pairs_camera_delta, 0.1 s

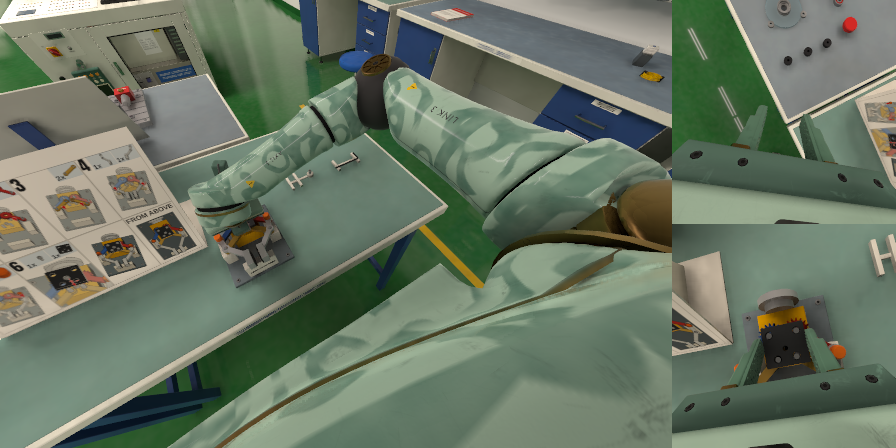R -236 -11 549, -28 11 95, 85 -44 30, 55. L -622 328 137, -45 45 77, 11 -83 54, 44. Base. Camera 527, 0 -55 -83

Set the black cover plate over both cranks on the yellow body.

R: position x=+0 y=+2 z=+3 rotation rx=+0.0 ry=+0.0 rz=+0.0 grip=-10 | L: position x=+0 y=+0 z=+0 | base forward=+0 left=+0 turn_left=+0.0
